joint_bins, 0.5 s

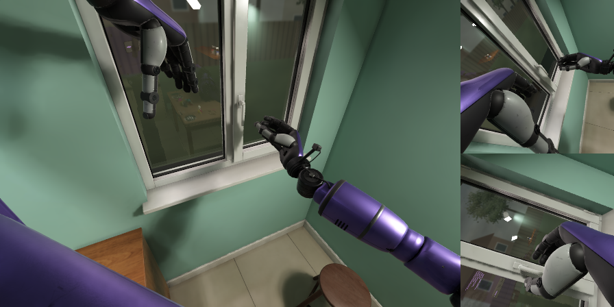R joints 54 15 -71 85 -49 -26 -153, 910 175 1428, 27 92 29, 96 -24 -14, 56, tips 27 41 217, 37 123 219, 7 123 219, -22 124 213, -48 128 191. L joints -1 128 35 128 108 -65 58, 552 369 1651, 0 0 -100, -100 0 0, 168, tips 26 19 216, 37 -182 218, 7 -183 219, -22 -184 213, -49 -181 180. Torso joints 783. Camera 119 32 1836, 75 29 -59, 36 -93 -1

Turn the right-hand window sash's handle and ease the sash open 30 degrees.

145 96 97 95 128 74 119 85 128 128 128 128 128 128 128 128 128 128 128 128 128 128 128 128 128 128 128 128 128 128 255 128 128 128 128 128 128 128 128 128 128 128 128 128 128 128 127
